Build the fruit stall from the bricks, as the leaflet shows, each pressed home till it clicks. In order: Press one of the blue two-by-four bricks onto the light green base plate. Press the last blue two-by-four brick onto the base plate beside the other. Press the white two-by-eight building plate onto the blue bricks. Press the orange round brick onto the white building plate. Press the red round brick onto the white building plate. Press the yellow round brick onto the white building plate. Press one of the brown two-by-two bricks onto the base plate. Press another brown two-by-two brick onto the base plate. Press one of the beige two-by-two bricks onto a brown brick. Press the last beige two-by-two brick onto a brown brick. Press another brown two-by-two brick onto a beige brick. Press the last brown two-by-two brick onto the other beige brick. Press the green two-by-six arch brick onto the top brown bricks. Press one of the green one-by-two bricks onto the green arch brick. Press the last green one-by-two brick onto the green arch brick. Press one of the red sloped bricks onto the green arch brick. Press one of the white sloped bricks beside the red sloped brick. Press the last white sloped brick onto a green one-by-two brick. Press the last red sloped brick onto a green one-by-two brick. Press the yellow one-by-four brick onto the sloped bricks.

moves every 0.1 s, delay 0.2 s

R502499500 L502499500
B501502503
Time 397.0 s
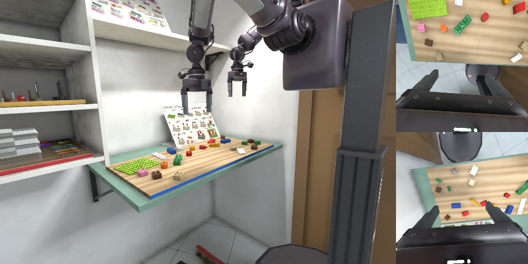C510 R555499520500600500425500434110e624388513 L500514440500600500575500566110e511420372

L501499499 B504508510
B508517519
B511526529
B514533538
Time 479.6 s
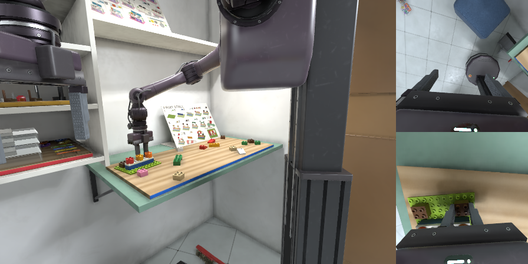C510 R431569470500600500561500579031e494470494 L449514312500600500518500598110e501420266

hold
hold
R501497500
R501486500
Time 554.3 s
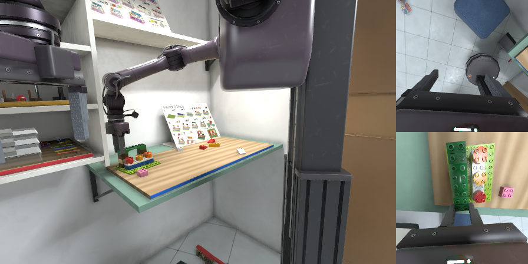C510 R414555449500600500579500438031e477455476 L449514312500600500518500598110e501420265

hold
R502502501
R502500501500499500510
hold
R502499501500500500500
hold
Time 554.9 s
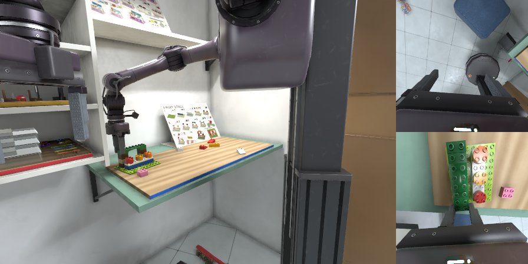C510 R414555449500600500579500439031e477455476 L449514312500600500518500598110e501420266

R502499500
hold
R502497501
R502488501
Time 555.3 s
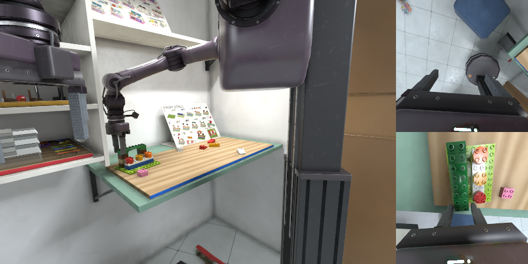C510 R415555449500600500579500439041e477455476 L449514312500600500518500598110e501420265

R503478503500499500521
R514476511500493500500
R527481521500485500500
R539492532500479500500
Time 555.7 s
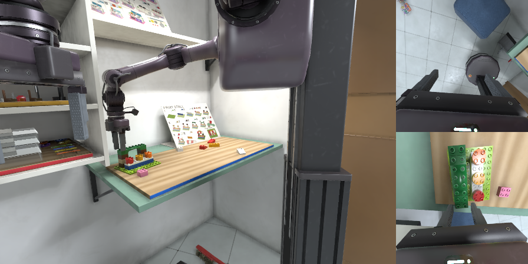C510 R416548450500600500580500440041e480451481 L449514312500600500518500598110e501420265

R546501538499475500500e533489538
R548504539499473500500
R548505538500473500500
R548506538501474499500
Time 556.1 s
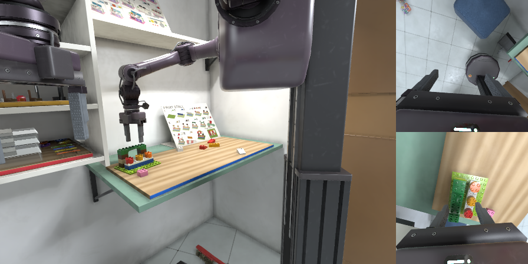C510 R433546464500600500596500471062e495445499 L449514313500600500518500598110e501420265

R548507538500474499500
R547508538500473500500
R547508538500473500500e550510520
R547508538500473500500e552510516
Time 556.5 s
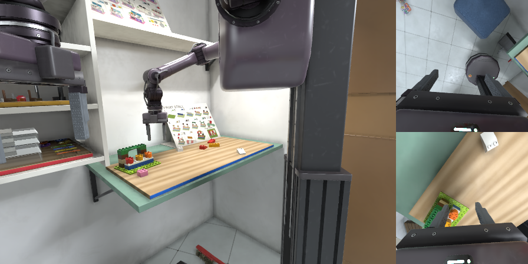C510 R451548479500600500600500506062e511445509 L449514313500600500518500598110e501420265

R548509538500473500500e553511512
R547509538500473500500e553510505
R548509539501473499500
R547508538501473500500
